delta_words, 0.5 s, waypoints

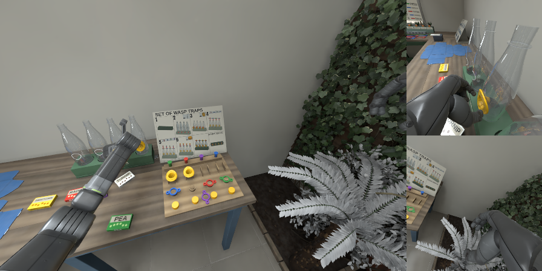R 440 163 295, 0 100 0, 9 0 100, 52, tips 15 13 124, 24 80 125, 7 80 125, -10 40 66, -21 39 59. L -440 507 550, -18 77 61, 96 0 29, 22, tips 15 -21 124, 15 -73 125, 7 -43 74, -10 -40 66, -22 -39 59. Base. Head 0 36. Camera 644, 0 59 81, 100 0 0

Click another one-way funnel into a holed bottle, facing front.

R right 0 close 1t500500500i500500500m500500500r500500500l500500499 L right 2 up 44 near 7 tipaway 0 open 2t500502500i500499500m500500500r500500500l500500500 B500500500 E501500
